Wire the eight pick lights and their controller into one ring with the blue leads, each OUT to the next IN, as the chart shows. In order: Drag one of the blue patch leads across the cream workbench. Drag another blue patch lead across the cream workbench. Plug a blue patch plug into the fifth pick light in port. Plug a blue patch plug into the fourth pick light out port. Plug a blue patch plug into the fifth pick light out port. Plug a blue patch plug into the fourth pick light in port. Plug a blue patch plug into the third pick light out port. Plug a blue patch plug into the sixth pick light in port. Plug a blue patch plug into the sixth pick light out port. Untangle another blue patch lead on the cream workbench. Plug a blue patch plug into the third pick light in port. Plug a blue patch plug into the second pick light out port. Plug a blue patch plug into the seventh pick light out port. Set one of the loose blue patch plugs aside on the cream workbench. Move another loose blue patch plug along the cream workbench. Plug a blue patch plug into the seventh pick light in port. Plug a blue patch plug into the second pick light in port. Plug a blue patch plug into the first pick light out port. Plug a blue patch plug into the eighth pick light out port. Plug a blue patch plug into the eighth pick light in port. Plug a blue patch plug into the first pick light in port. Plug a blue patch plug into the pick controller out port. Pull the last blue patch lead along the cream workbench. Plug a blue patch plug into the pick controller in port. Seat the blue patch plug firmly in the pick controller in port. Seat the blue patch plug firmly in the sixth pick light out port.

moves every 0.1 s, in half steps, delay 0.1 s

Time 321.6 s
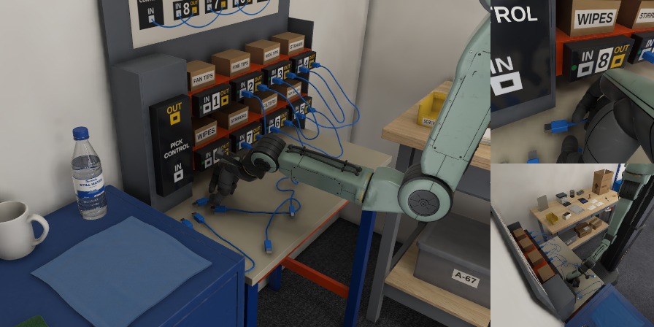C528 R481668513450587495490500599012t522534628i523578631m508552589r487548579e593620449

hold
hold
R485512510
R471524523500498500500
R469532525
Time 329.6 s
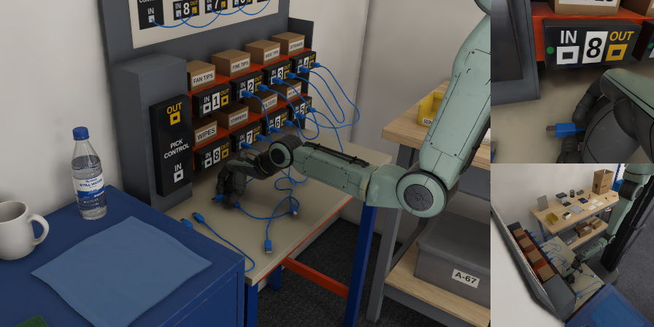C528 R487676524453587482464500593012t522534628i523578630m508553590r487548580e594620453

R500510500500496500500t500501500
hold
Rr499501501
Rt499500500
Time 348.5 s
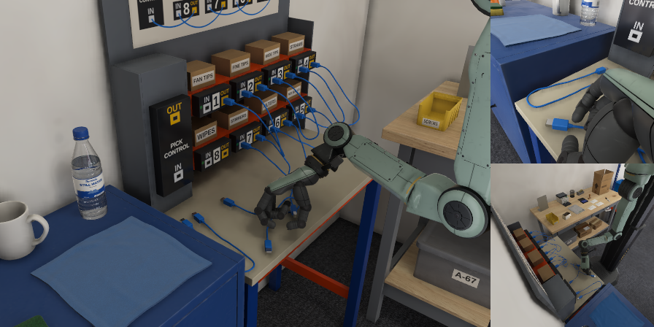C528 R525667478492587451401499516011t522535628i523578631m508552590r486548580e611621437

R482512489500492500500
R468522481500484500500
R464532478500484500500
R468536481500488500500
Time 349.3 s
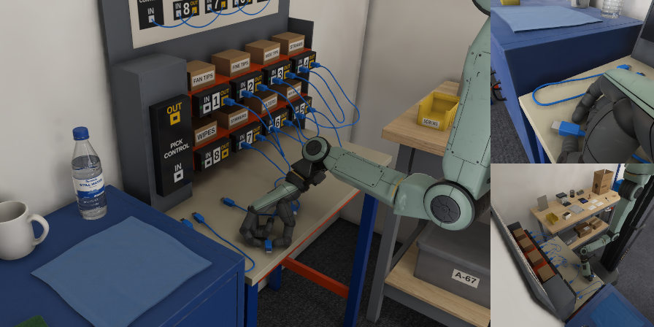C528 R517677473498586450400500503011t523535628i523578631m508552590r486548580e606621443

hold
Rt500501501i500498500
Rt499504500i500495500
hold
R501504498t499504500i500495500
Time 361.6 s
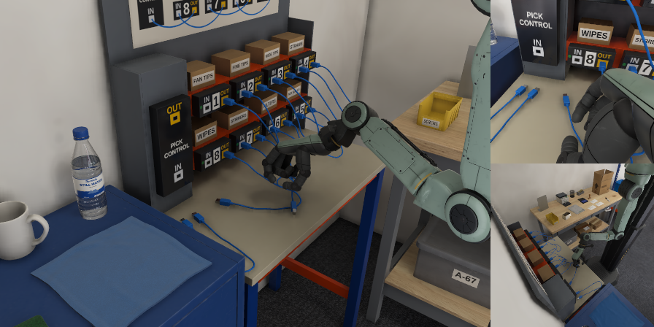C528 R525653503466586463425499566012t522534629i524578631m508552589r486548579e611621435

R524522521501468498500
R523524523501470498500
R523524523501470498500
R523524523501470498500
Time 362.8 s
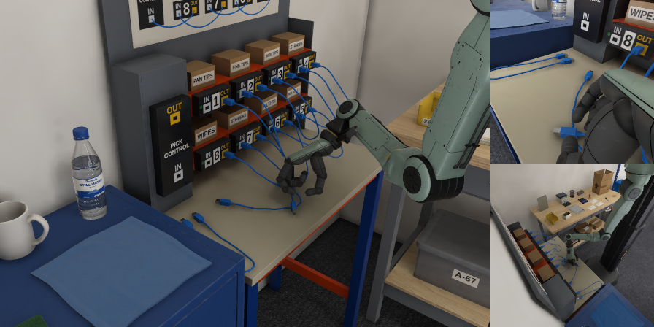C528 R540667515494586450401499511012t522534629i524578631m508552589r486548579e600619463

hold
R500500500
R498502499504498501500
R495506497510496501500
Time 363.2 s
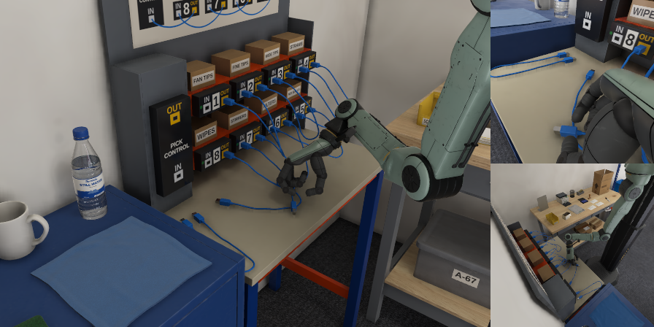C528 R540667515495587451401500510012t522534629i524578631m508552589r486548579e600619463

R490510491515492498500
R489512489519490499500
R487512488521490499500
R488512491521490499500
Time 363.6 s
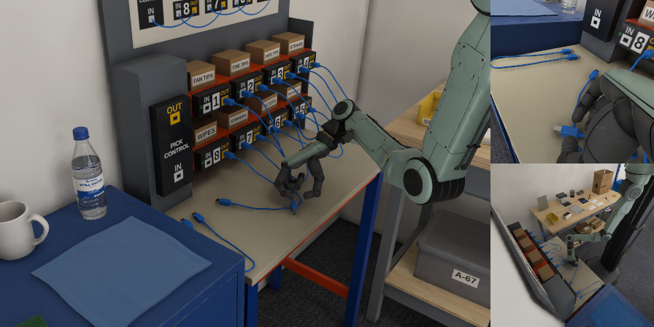C528 R538670513498592461400500504012t522534629i524578631m508552589r486548579e600620458

R489516489518490501500
R490522491516492500500
R493526494512494501500
R497526497506498502500
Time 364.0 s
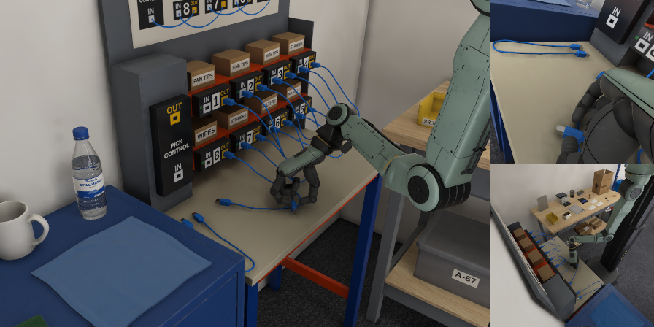C528 R536674512501597474400500497012t522534629i524578631m508552589r486548579e601621454

R499520498502500501500
R500510500
hold
hold
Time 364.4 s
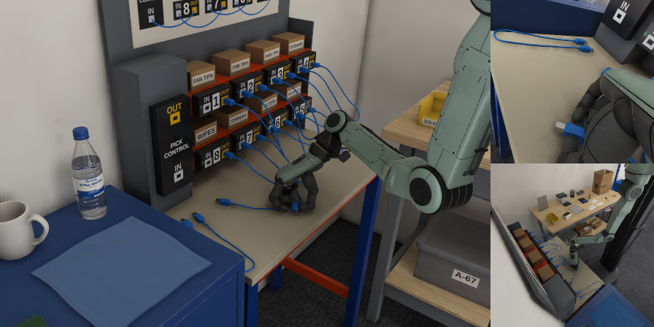C528 R535678512501597476400500496011t522534628i524578631m508552589r486548579e601621454

hold
R504502501t500501500i500498500
R506502502t500504500i500495500
hold
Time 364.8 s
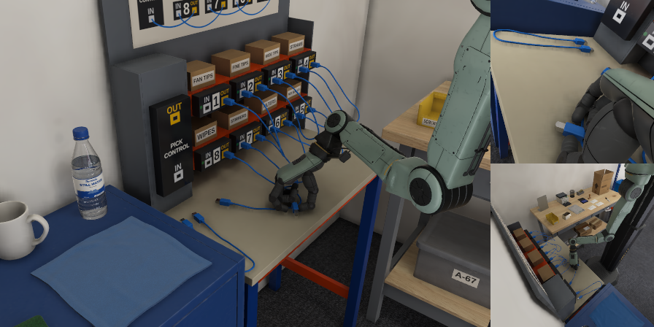C528 R536678512501597476400500496010t522535628i524577631m508552589r486548579e601621454

Rt500503500i501495500
Ri501495500
Rt500502500i501495500
Ri500495500
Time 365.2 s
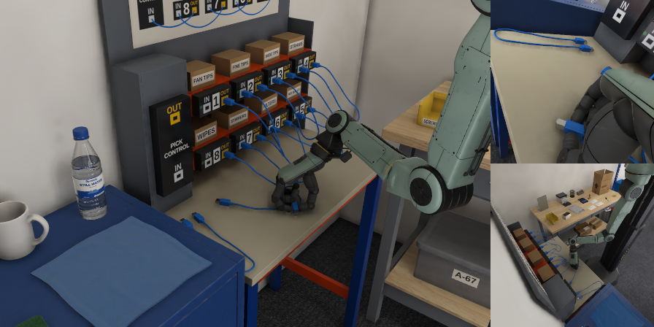C528 R536678512501597476400500496003t523539628i525571631m508552589r486548579e601621454

R501498498i500498499
R499486498497504497500t500508496i501492495m500500497r500500498
R495474495496510493500t502515492i503486491m500500496r500500496
R494476492493516488500t501511495i502490494
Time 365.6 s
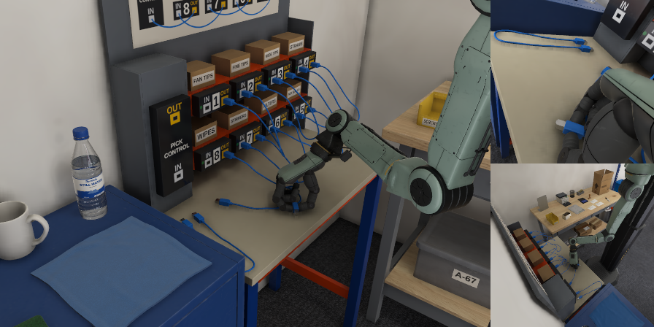C528 R536676512502597474400501499001t522540628i525568630m508552588r486548578e601621453

R492486490490520485500t501508497i501491496m500500496r500500496
R490492489488522484500t501510496i501489495m500500496r500500497
R490492489488522484500t502512495i503488494r500500497
R493492488488522484500t502514494i503486493m500500496r500501497
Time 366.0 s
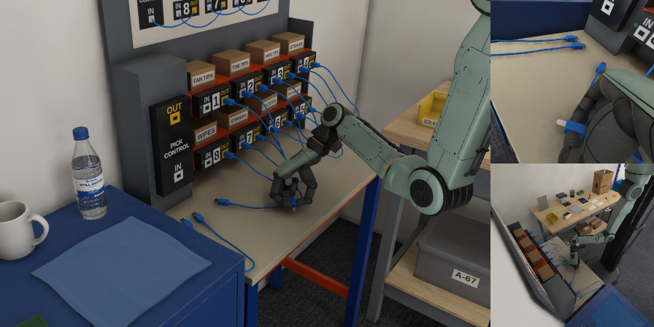C528 R534672509508594466402513514000t522541627i525568630m508552583r486548574e601621453

R493492488490522485500t502516493i503484491m500500496r500501497
R491492487490522485500t503518491i501483489r500501497
R491494487488522484500m500500497r500501497
R492494490488522484500m500501497
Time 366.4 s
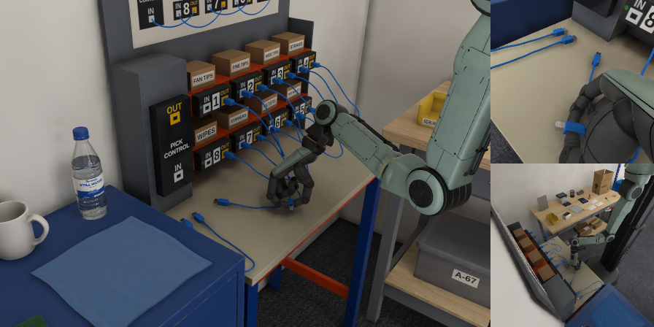C528 R533671506512589456408527528000t521541628i525567630m508552579r486550570e600621454

R492494490488520484500r500501498
R494496492490520485500
R493498494490522485500
R495498495488522482500
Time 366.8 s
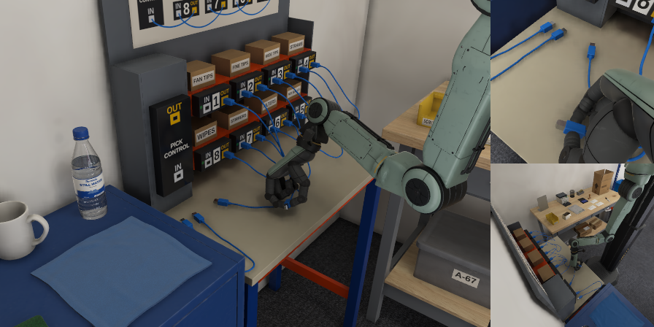C528 R531669503514583446418540540000t522541628i525567630m508553576r486551568e598620455

R495498495488522482500t503516492i503485491m500501500r500501500
R495498495490522485500t503512495i502489494m500501499r500502499
R495500495490522485500t502508497i501493496m500501498
R497500495488522484500t502507497m500500499
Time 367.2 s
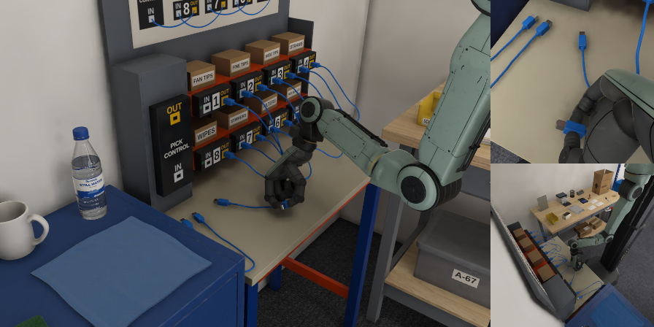C528 R530669502514576436431554549001t522541628i525567630m508554575r486552567e596620457

R497498495488522484500t502508497i501492496
R495498495490522483500m500500501r500499500
R495500495490522483500t502507497
R495500495488520484500t501509497i502490496
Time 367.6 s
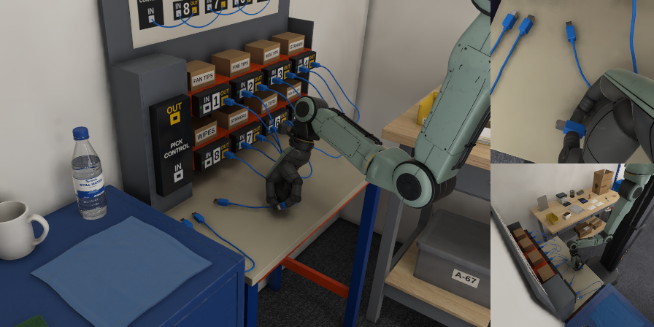C528 R529668500511568427448566554001t522541628i524568631m508554575r486552567e594619459

R495498495488520484500
R497500495491518487500
R499504496492514490500i502490495
R499502498495508495500
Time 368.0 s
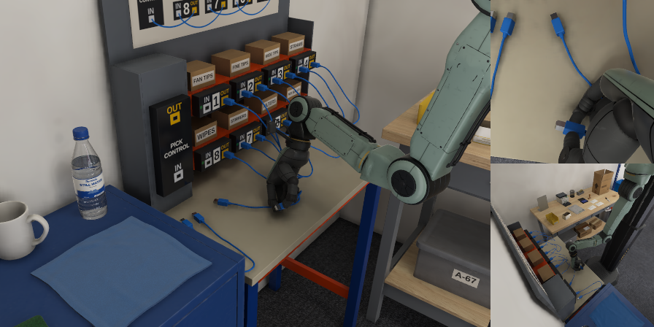C528 R528668499506561421463575555001t522540628i525568631m508554575r486552567e592619461

hold
hold
hold
Rt501508497i501492495m500499502r500500502
Rt501501499i500501498m500499506r500498506
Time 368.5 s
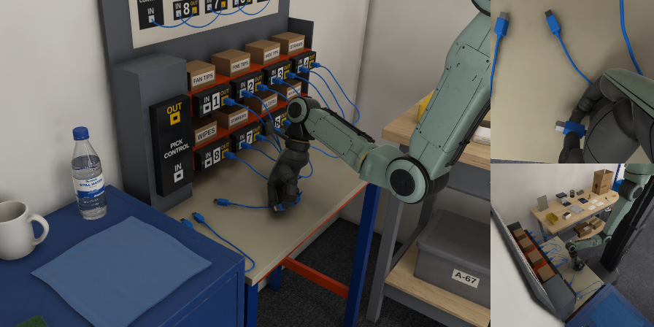C528 R528668498505559420466577554001t522540628i525567631m508554576r486552567e592619462

Rt501494500i499510499m500498509r500500508
Rt501491501i498513499m500500507r500498510
Rt500490502i497513500m500500508r500498508
Rt500495500i498506500m500500506
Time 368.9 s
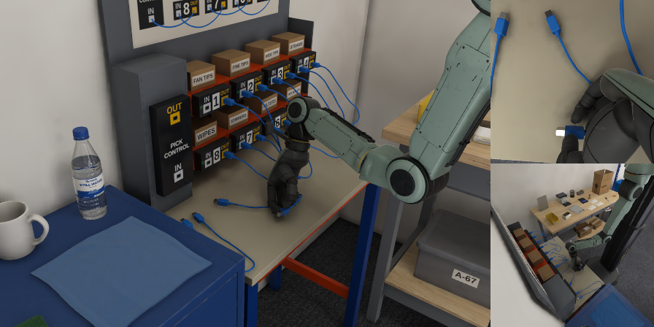C528 R528668498505559420466577554015t522533629i523580630m508553585r486549578e592619462

Rt500499500
Ri500499500
hold
hold
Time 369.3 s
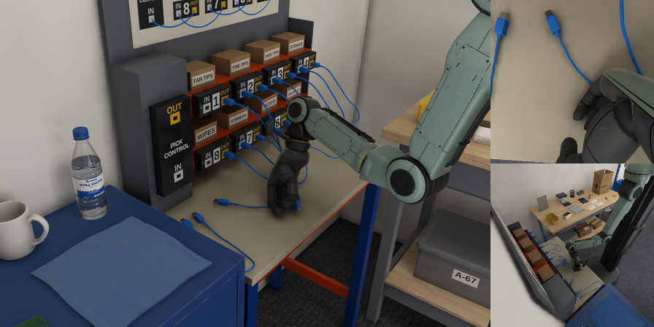C528 R528668498505559420466577554016t522531629i523582630m508552589r486548580e592619462

hold
hold
R493498504
R480494511
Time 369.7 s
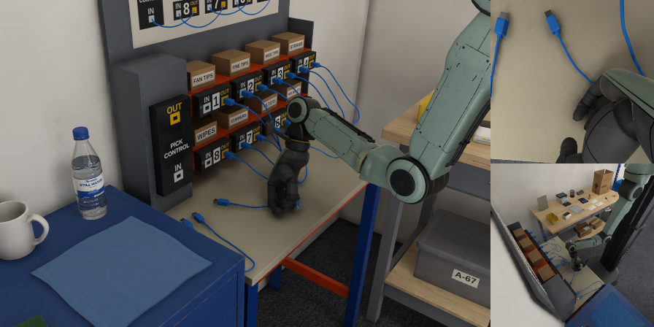C528 R527668499505559420466577554016t522531629i523581630m508552589r486548580e591619462

R477480510
R485460500503498503500
R497460497508496510500
R509482498510492515500
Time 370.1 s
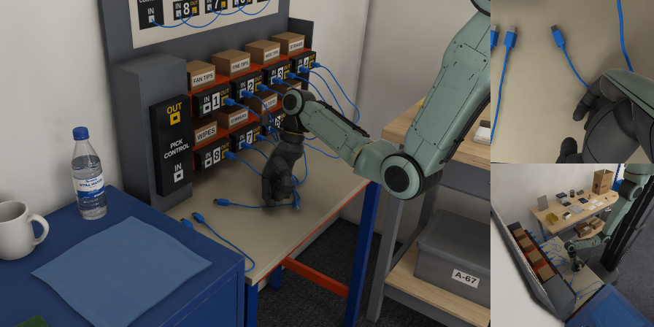C528 R524662500505562422462574556016t522531629i523581630m508552589r486548580e590618463

R515500500513488520500
R514506502513488522500
R514506504513488520500
R514506504515488521500
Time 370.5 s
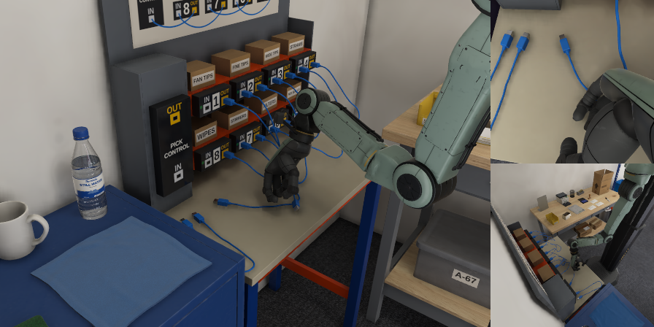C528 R527662501501571429447560559016t522531629i523581630m508552589r486548580e596620457

R514506502515488523500
R516506500513488522500
R516506502513488520500
R514506504515490521500
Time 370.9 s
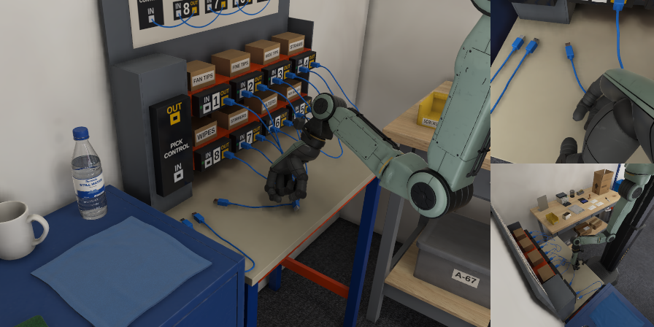C528 R530664501496578437432544559016t522531629i523581630m508552589r486548580e602621450

R514506502515490523500
R516506502515488523500
R516506502515488521500
R516506502513488520500
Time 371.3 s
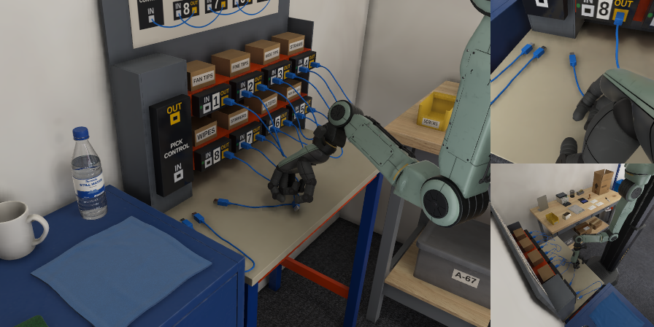C528 R533665502488584446421525557016t522531629i523581630m508552589r486548580e606621443

R514506504513488520500
R514508504515488521500
R514506502513490520500
R512506501510492517500
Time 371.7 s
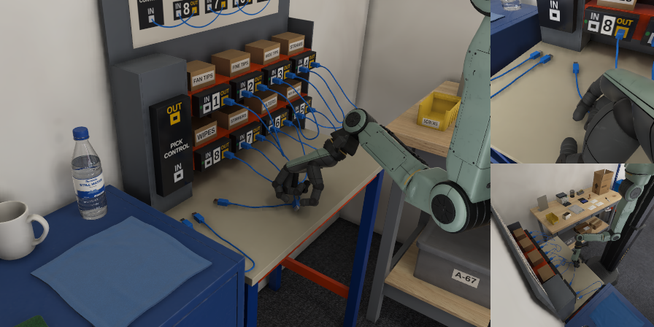C528 R536667503479586454414506551016t522531629i523581630m508552589r486548580e608621438

R508504502508494510500
hold
R500500500500500500500
hold
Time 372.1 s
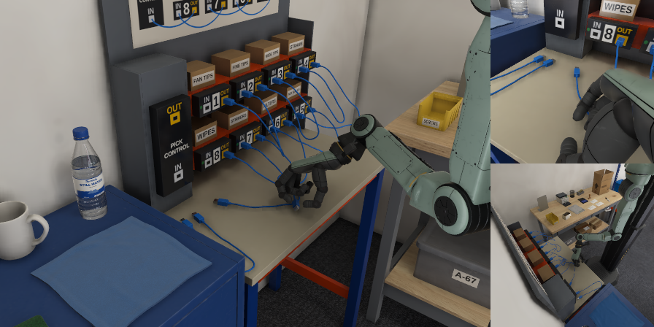C528 R537667504476587457413500549016t522531629i523581630m508552589r486548580e608621437

hold
hold
hold
R501500498
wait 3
R504498516502492501500t500503500i501497500
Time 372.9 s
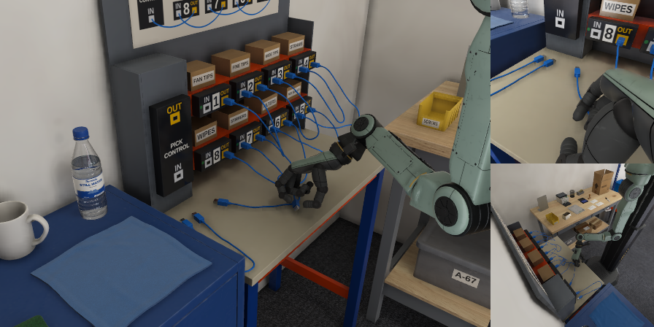C528 R537667503476587457413500549016t522531629i523581630m508552589r486548580e608621437

R510498532504482499500t500502499i500498499r500500499
R512496542505476497500t500508497i501492497m500500497r500500497
R513496545507472498500t500501500i500499500m500500501r501500500
R513496547507472498500t500502499i500496499m500500499r501500500
